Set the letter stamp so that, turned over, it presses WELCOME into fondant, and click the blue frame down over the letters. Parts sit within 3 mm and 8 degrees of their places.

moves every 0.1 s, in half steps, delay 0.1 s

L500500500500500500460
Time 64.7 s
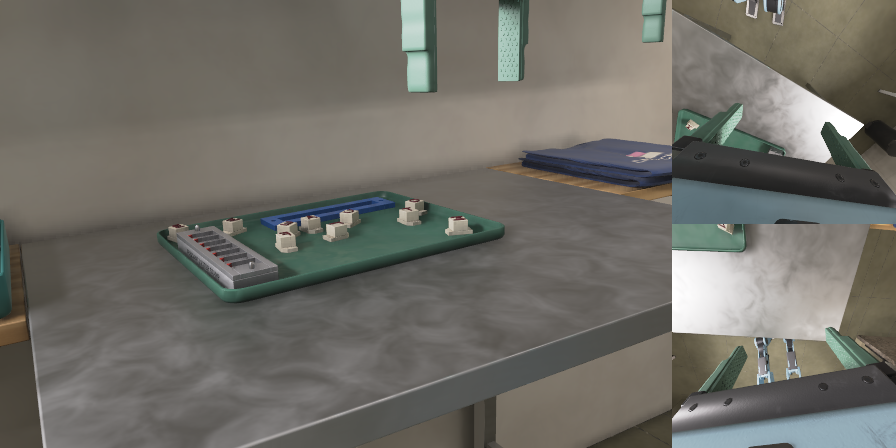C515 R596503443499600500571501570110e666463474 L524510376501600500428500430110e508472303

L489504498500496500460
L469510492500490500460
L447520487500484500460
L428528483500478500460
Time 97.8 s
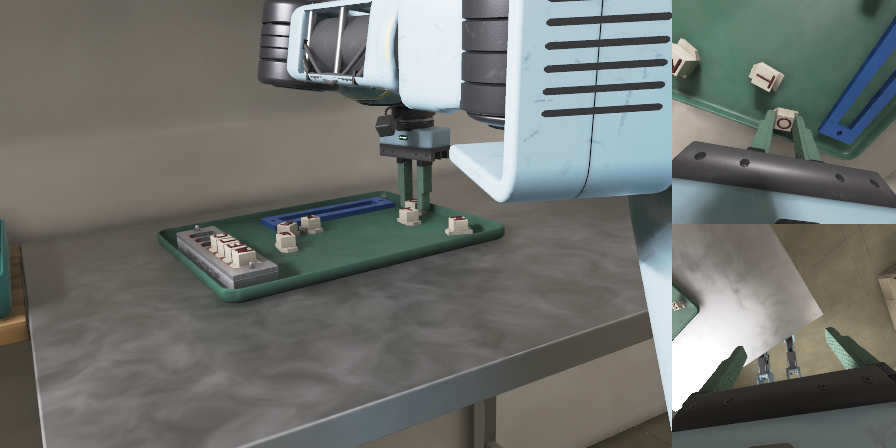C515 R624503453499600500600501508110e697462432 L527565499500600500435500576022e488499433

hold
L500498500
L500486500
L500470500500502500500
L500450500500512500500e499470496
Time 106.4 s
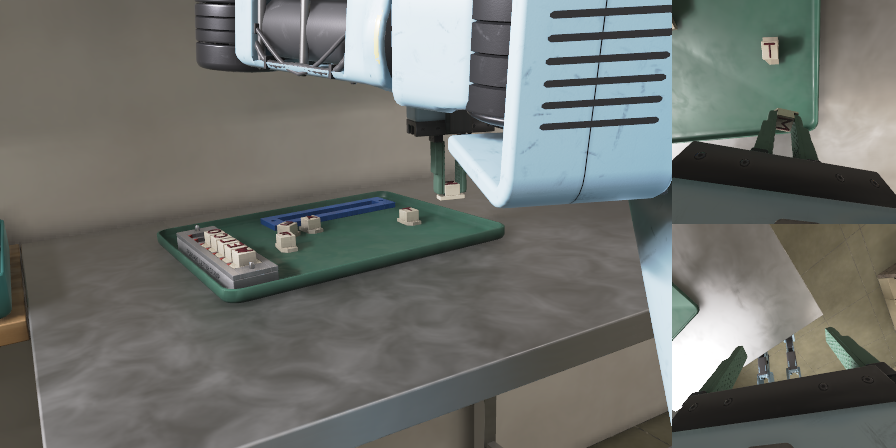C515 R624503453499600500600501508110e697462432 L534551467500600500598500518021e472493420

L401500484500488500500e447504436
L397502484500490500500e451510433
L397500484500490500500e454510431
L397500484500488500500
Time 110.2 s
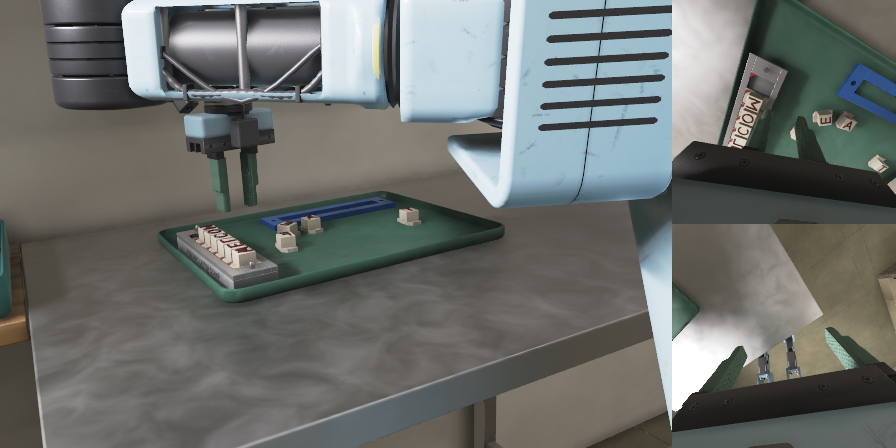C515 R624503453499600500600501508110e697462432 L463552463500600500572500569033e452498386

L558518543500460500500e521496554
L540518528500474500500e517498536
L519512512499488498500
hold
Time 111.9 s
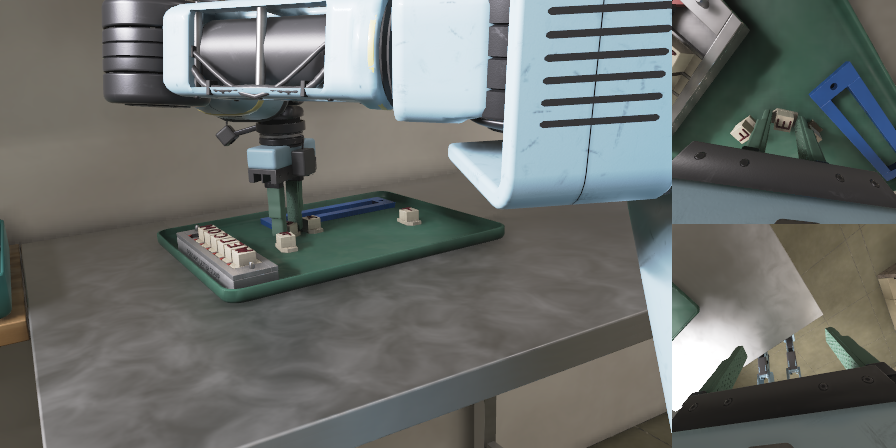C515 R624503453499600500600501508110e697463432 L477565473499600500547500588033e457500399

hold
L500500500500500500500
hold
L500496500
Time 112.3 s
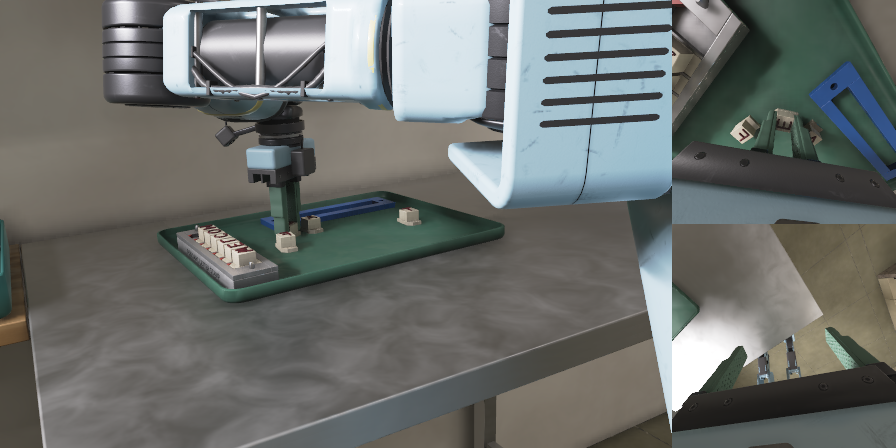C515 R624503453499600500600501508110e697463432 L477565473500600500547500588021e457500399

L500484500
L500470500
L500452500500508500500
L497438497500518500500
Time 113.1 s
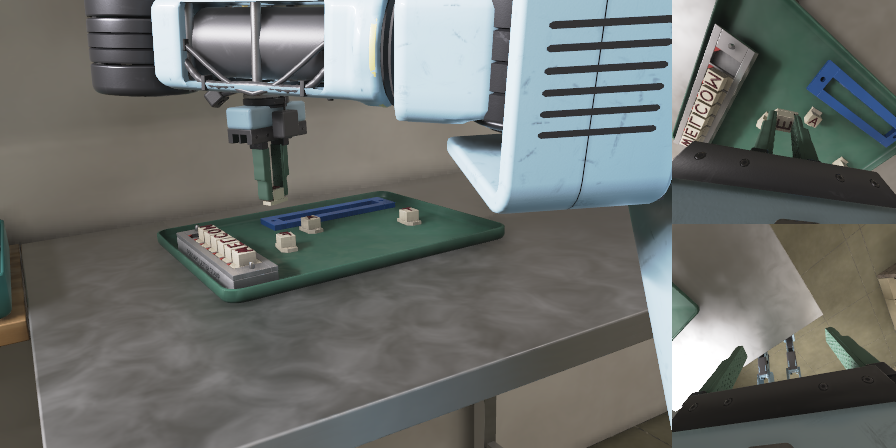C515 R624503453499600500600501508110e697463432 L471551470500600500566500576021e455497395

L411502459500538500500
L414506461498538501500
L434506470498530501500
L457506479500520500500
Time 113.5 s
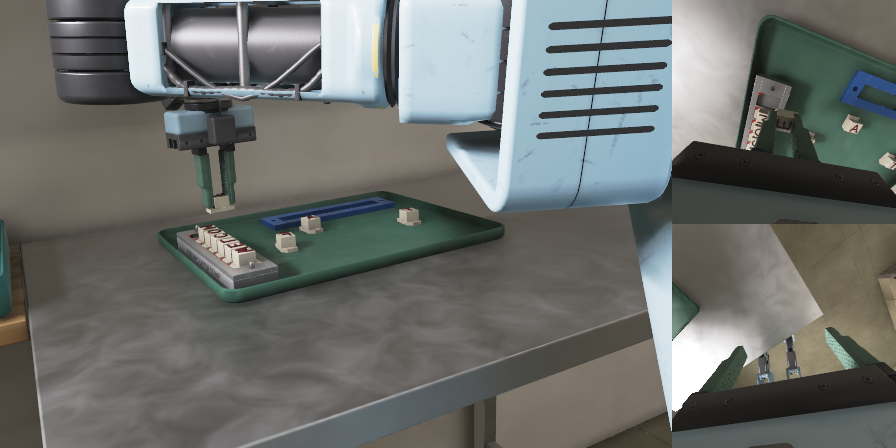C515 R624503453499600500600501508110e697463432 L452551462500600500584500555021e451497386

L478510491
L492514496501502502500
L500512500
hold
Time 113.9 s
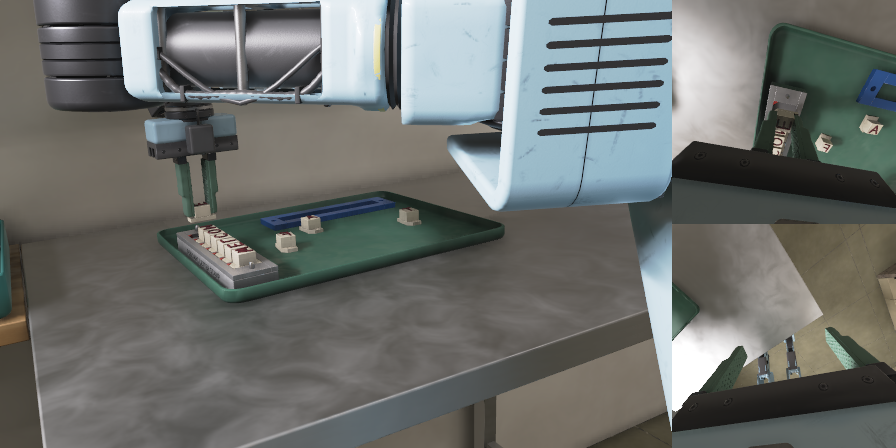C515 R624503453499600500600501508110e697463432 L448553460500600500587500549021e450499383

hold
hold
L501510502
L500520500
L500526500
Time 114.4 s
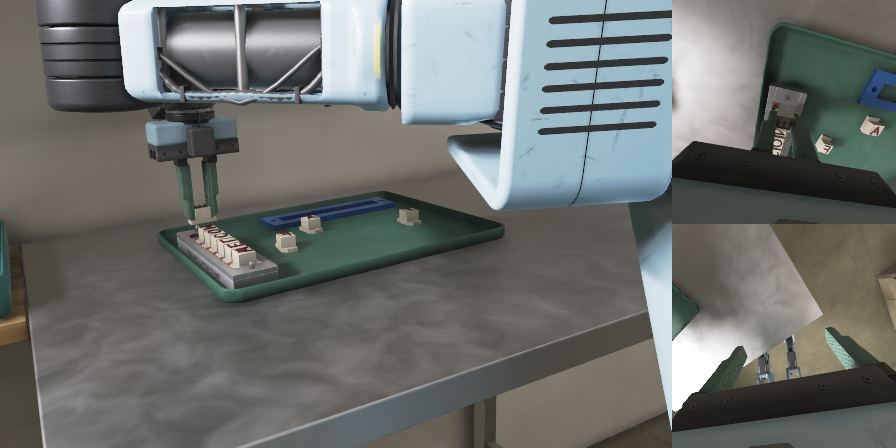C515 R624503453499600500600501508110e697462432 L448554460500600500587500549021e450499383

L500524500
L501518502
L503510501500500500512
L503506501
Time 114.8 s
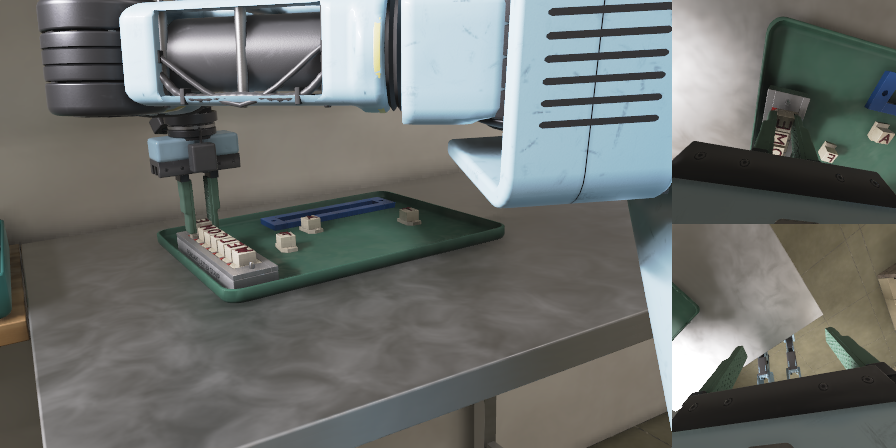C515 R624503453499600500600501508110e697462432 L448559460500600500587500549021e450500383

hold
hold
L500496500
L500480500
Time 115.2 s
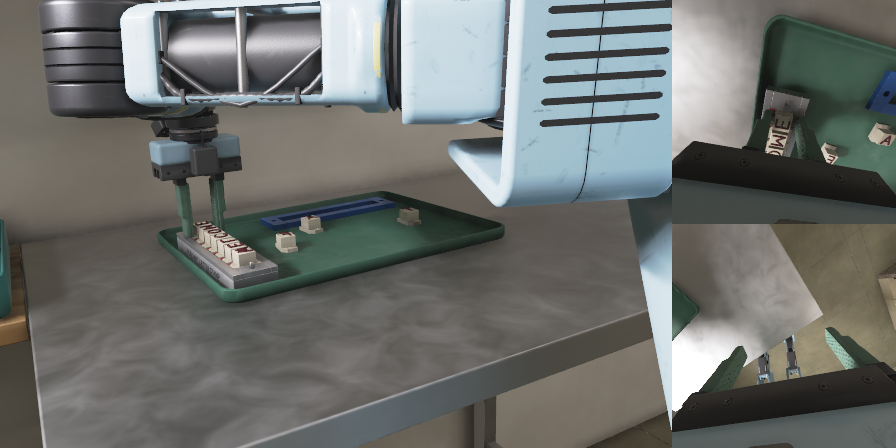C515 R624503453499600500600501508110e697462432 L449560460500600500587500549033e451500383

L501464502500498500531
L513462512500484500500
L529470528500468500500e508484529
L544484546500452500500e515484543
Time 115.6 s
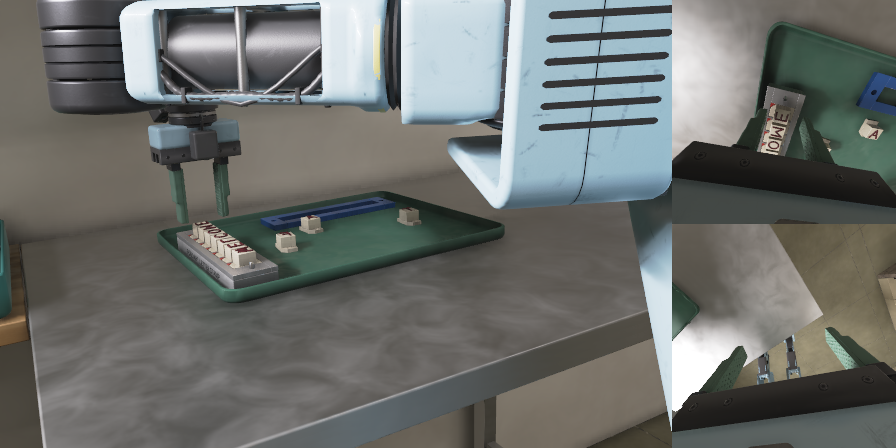C515 R624503453499600500600501508110e697462432 L450554461500600500584500554054e451499384

L554494557500440500500e522490556
L563500563500432500500e527492563
L565500564500428500500e532490567
L565500564500426500500e536490566
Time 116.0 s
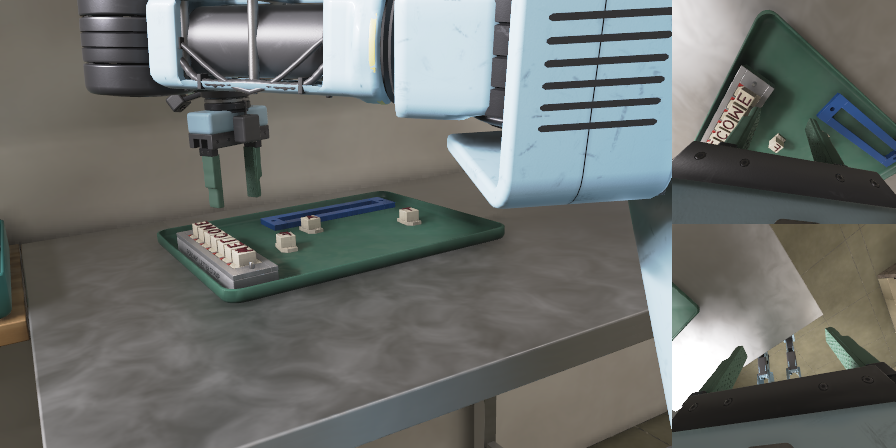C515 R624503453499600500600501508110e697462432 L461552473500600500555500584064e455496396

L563500564502426499500
L564500566502426499500
L564500566500426500500
L560508561500430500500
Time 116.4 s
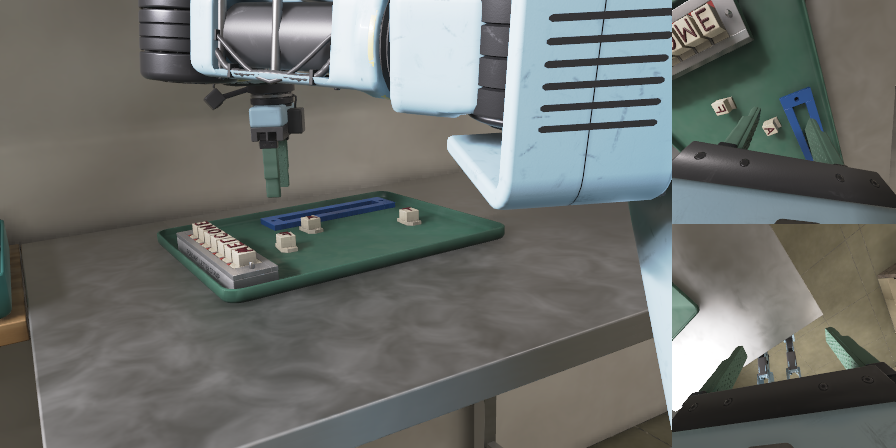C515 R624503453499600500600501508110e697462432 L475552487500600500502500600064e464495410

L556516555502438499500
L543522542502452499500
L530522530500466500500e532506531
L514516516500482500500e519500517
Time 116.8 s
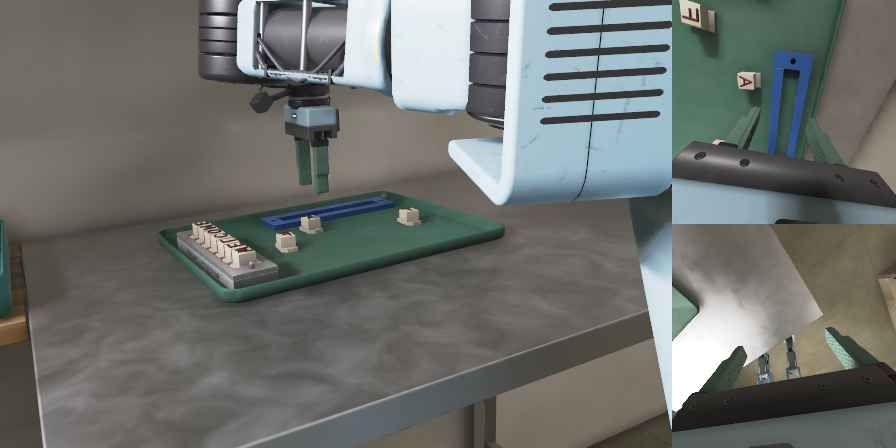C515 R624503453499600500600501508110e697462432 L487555499500600500458500591064e475497422

hold
hold
hold
hold
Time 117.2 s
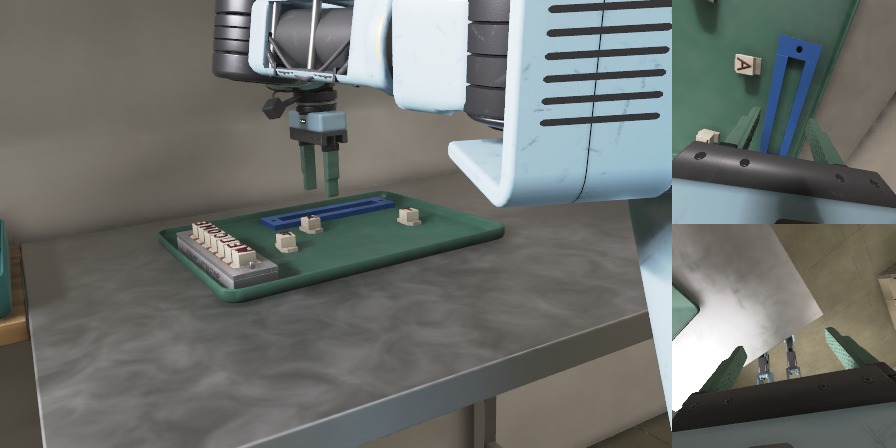C515 R624503453499600500600501508110e697463432 L489557501500600500451500587064e477497425

hold
L500516500
L500534500
L500544500
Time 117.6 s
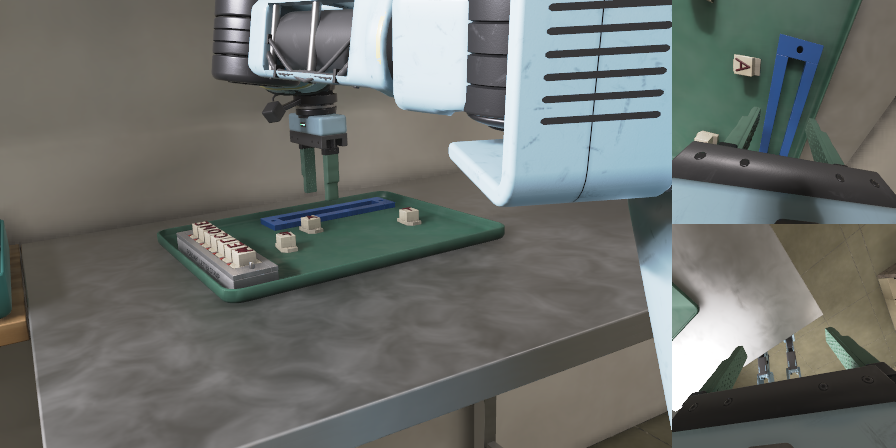C515 R624503453499600500600501508110e697463432 L489559501500600500451500587064e477497424

L501540502
L500528500
L500514500500498500460
L498506501500498500460
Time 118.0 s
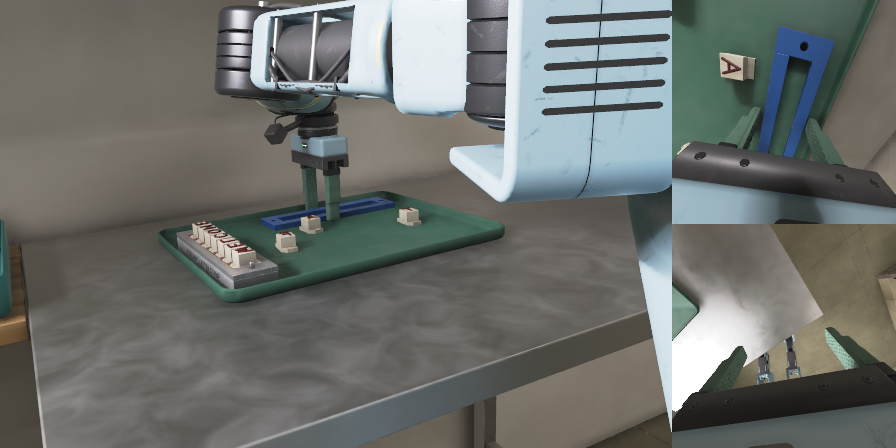C515 R624503453499600500600501508110e697463432 L489567501500600500451500587064e477501425

L500502500500500500460
L500500500500500500490
L500498500500500500490
L500488500500500500490
L500472500500502500500
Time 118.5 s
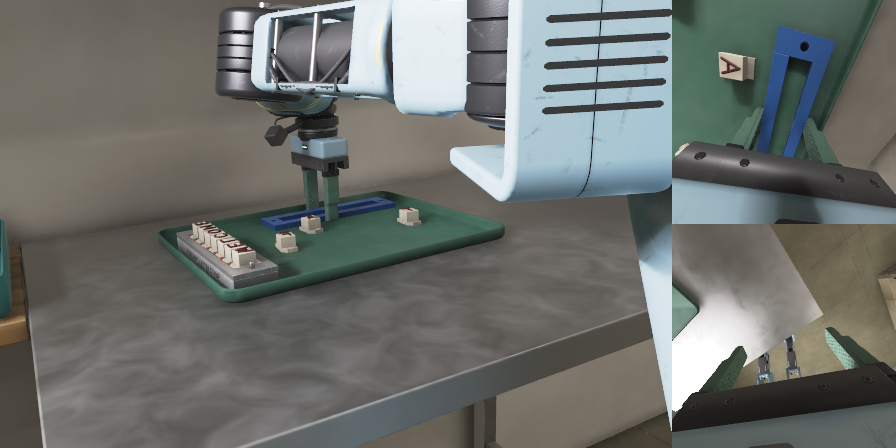C515 R624503453499600500600501508110e697463432 L489567501500600500450500587055e477502425

L500452500500514500500
L499440496500528500500
L490448483500542500500e483468481
L478466461500552500500
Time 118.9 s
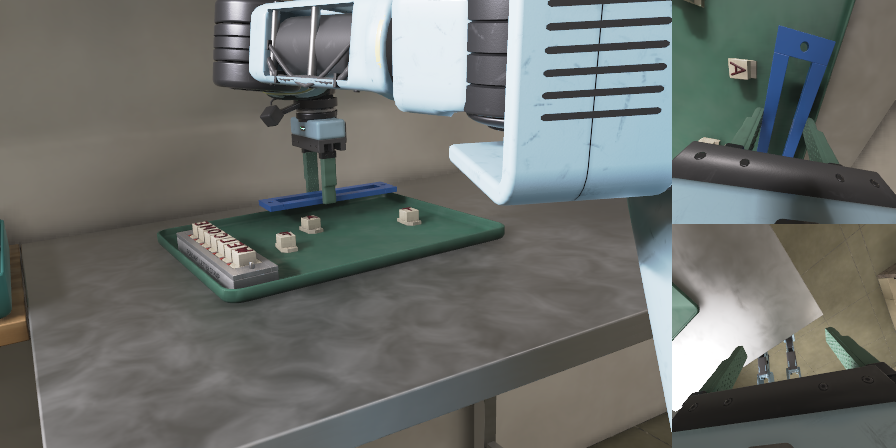C515 R624503453499600500600501508110e697463432 L489558501500600500460500592055e477498424

L464484441500558500500
L454496425500560500500
L449500416500562500500
L448500413498562501500
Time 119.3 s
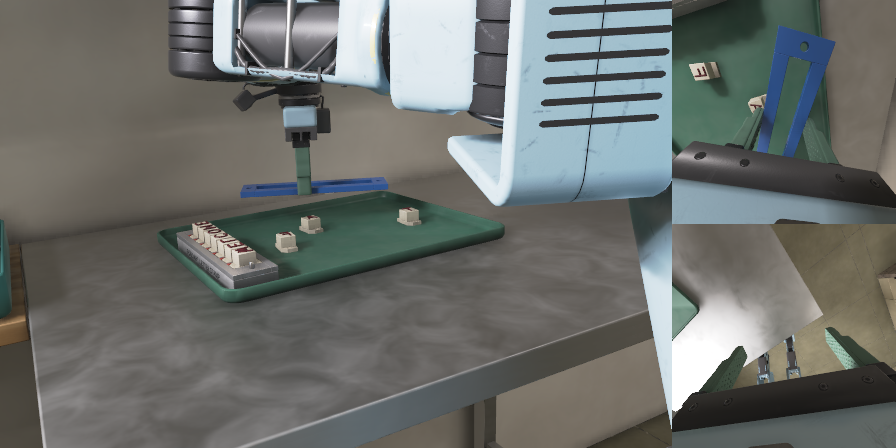C515 R624503453499600500600501508110e697462432 L481553489500600501501499600055e466495413

L448500413498562501500
L449500412497562499500
L447500411497562499500
L448500413500562500500
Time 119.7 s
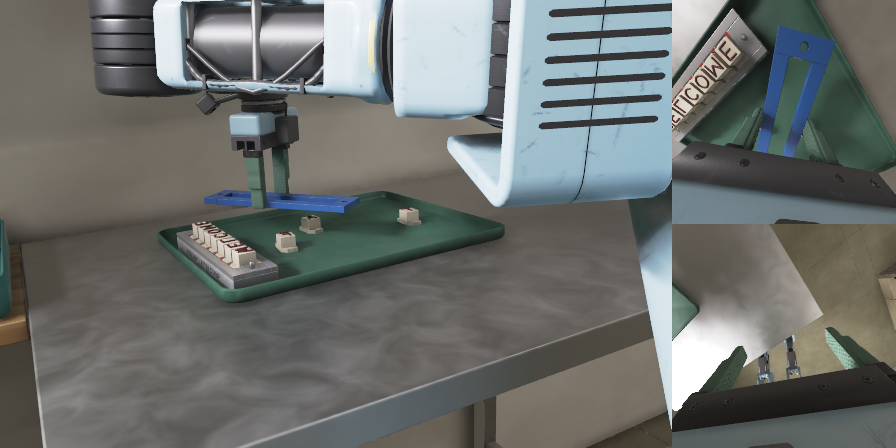C515 R624503453499600500600501508110e697462432 L470553470500600500546500589055e454497394

L451500418500558500500
L457498426498552501500
L465498443498542501500
L475500460500530500500
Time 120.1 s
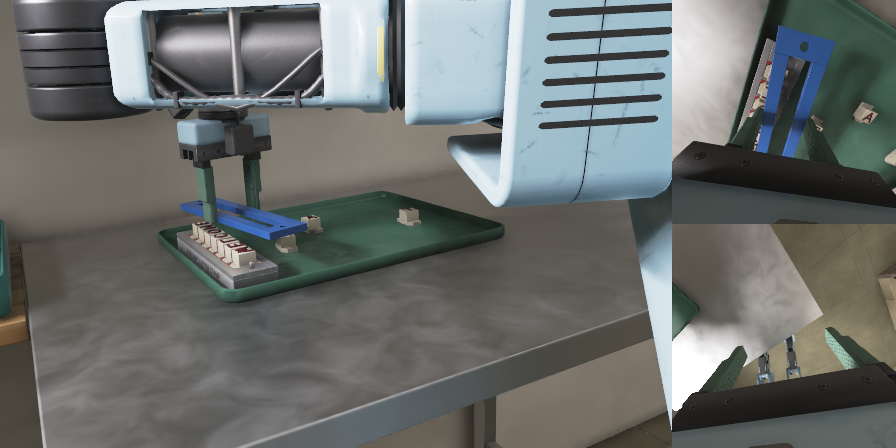C515 R624503453499600500600501508110e697462432 L459553452500600500579500561055e449500375

L489506481
L496510495500504500500
L500508500
hold
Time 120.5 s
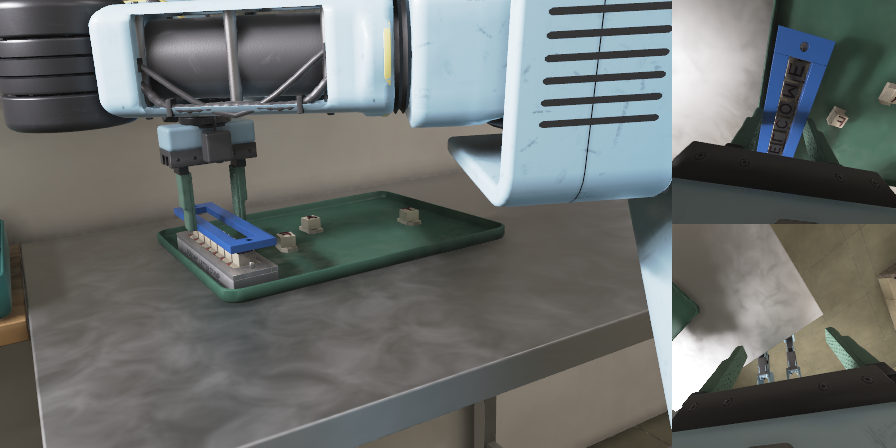C515 R624503453499600500600501508110e697462432 L456554447500600501587500549055e448501369

hold
L500504500
L500508500500498500500
L500514500
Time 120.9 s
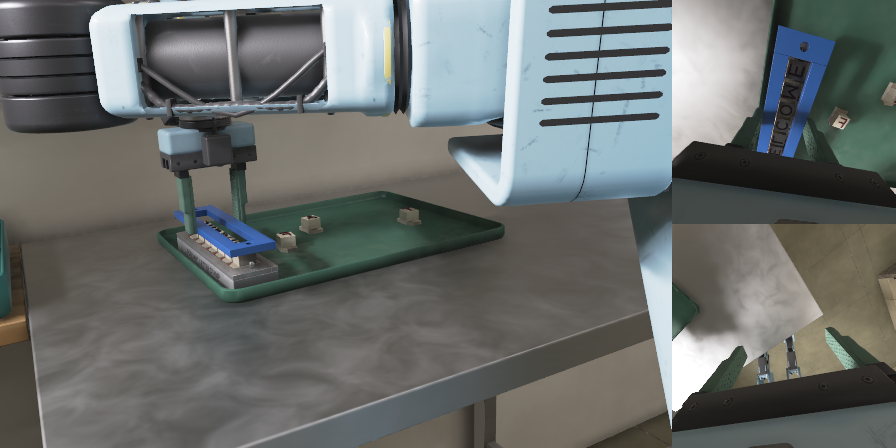C515 R624503453499600500600501508110e697462432 L456555446500600500587500549055e448501369

L502516499
L502518499
L500520500
L500518500
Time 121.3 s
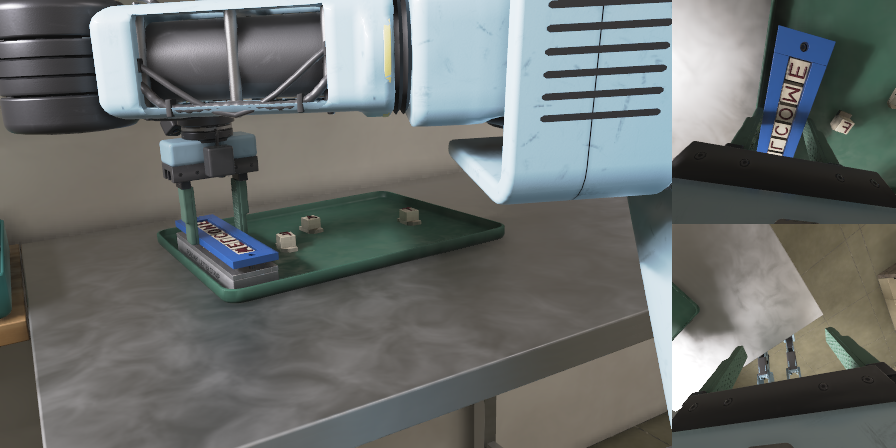C515 R624503453499600500600501508110e697462432 L456559446500600500587500550055e448501369

L501516502
L500518500
L500526500
L500530500
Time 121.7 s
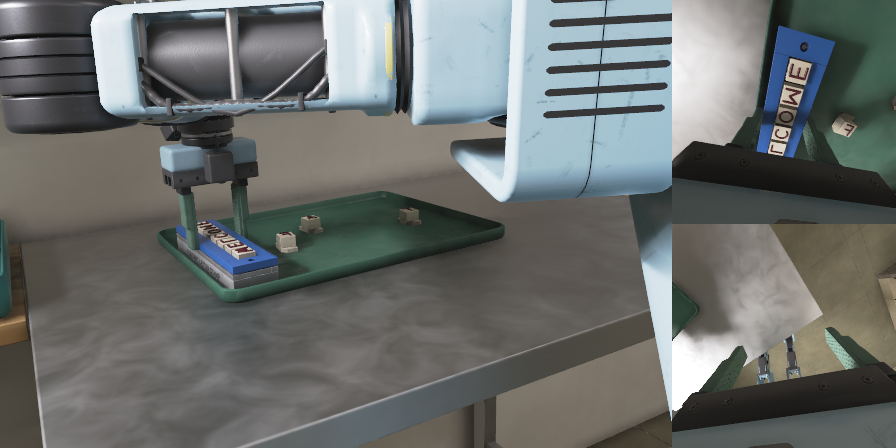C515 R624503452499600500600501508110e697462432 L456560446500600501587500550055e448502369

L500534500
hold
hold
L500522500
L500512500
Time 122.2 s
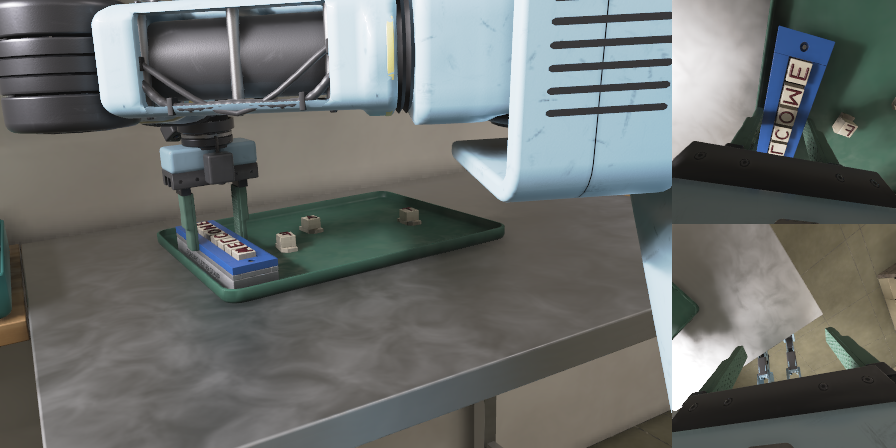C515 R624503452499600500600501508110e697462432 L456560446500600501587500550055e448502369

L500504500
L503498501
hold
hold
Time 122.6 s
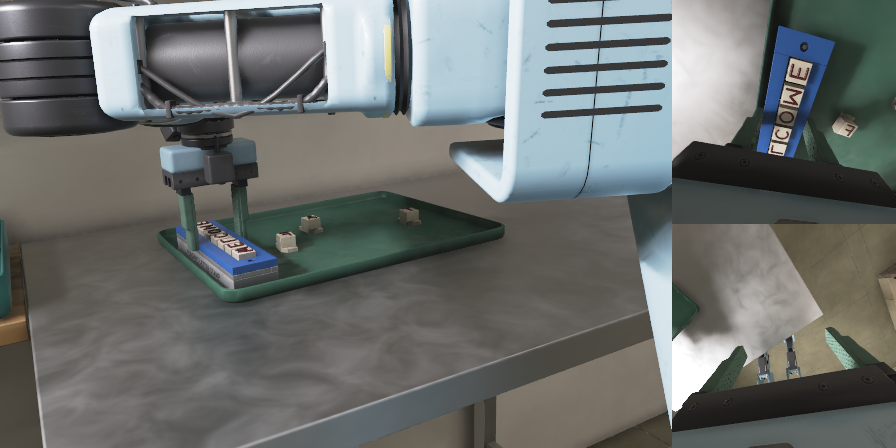C515 R624503453499600500600501508110e697462432 L456560446500600501587500550055e448502369

hold
L501498502497500499504
L500500500497500499517
hold
hold
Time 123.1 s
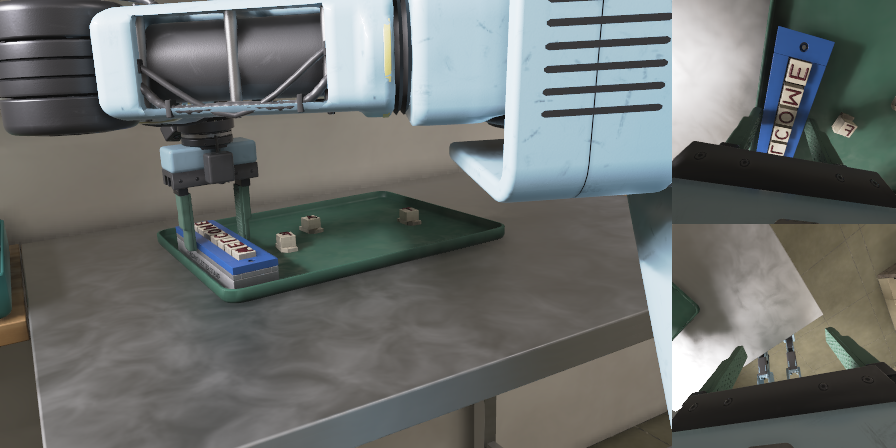C515 R624503453499600500600501508110e697462432 L456560447500600501587500550069e448502369

hold
L500496500
L500480500
L501460502500500500518
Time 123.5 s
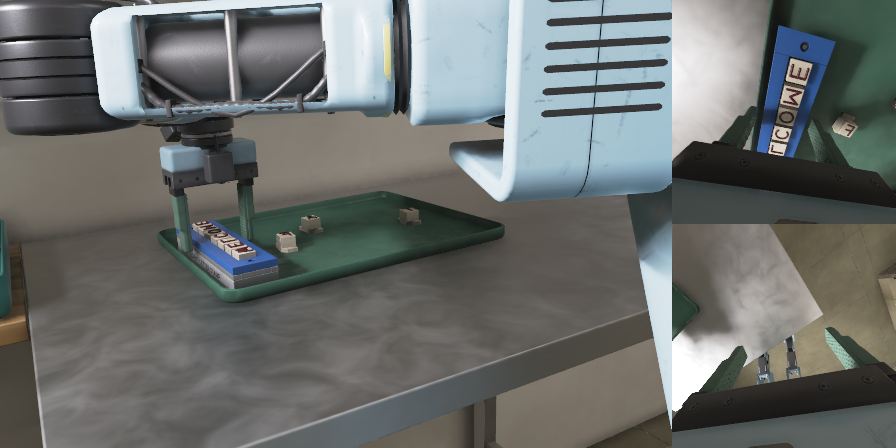C515 R624503453499600500600501508110e697462432 L456560446500600500587500550072e448502370

L502432499
L502410499
L500412500
L500428500
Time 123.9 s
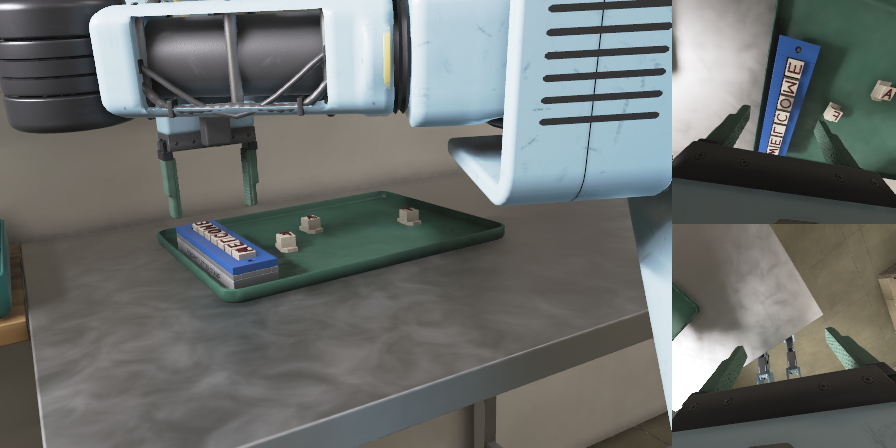C515 R624503453499600500600501508110e697462432 L456546446500600500587500550090e448500370

Re500502500 L500452500e502484506
L500472500
L500484500
hold
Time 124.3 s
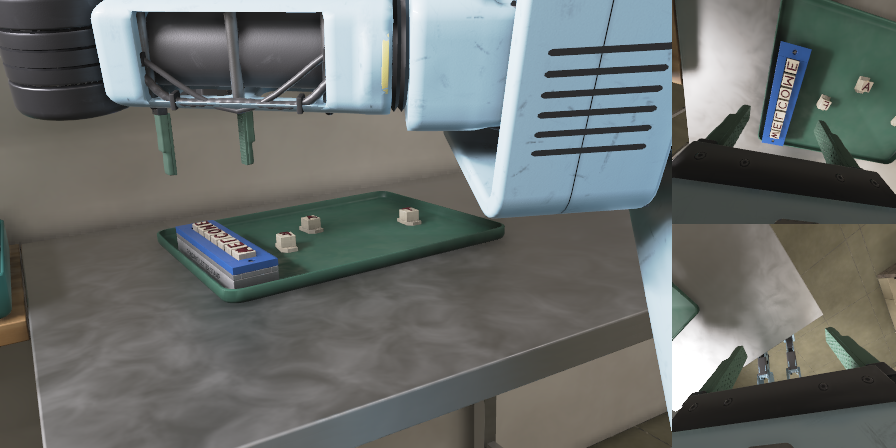C515 R624503453499600500600501508110e697463432 L456534447500600500587500550090e448497371

hold
hold
hold
hold
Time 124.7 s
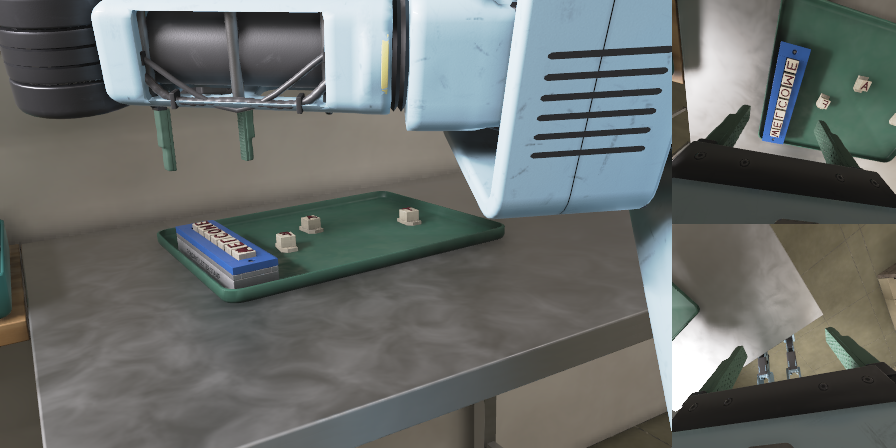C515 R624503453499600500600501508110e697462432 L456534446500600500587500550090e448497372

hold
hold
hold
hold
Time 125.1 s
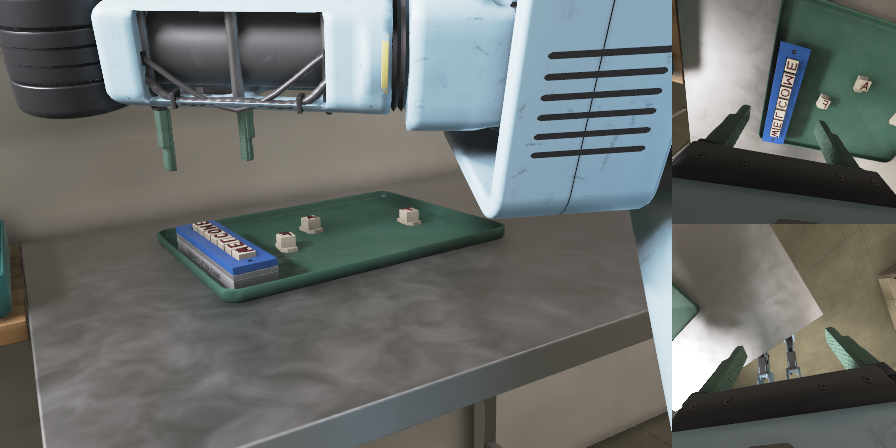C515 R624503453499600500600501508110e697462432 L456534446500600500587500550090e448497372

done
